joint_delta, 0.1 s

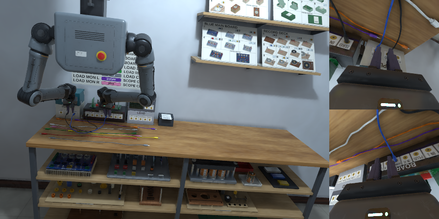R joints 16 14 -65 90 22 -80 61, 430 -36 889, 40 -12 -91, 31 95 0, 20. L joints -9 16 -18 102 6 -67 31, 447 239 888, 41 10 -91, -23 97 0, 20. Torso joints 605. Base. Camera -1291 -240 1549, 94 -12 -32, -9 -99 11

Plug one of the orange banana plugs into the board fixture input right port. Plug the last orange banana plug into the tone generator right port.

R508524469522561456551500 L515515465494580477534500 B500500500
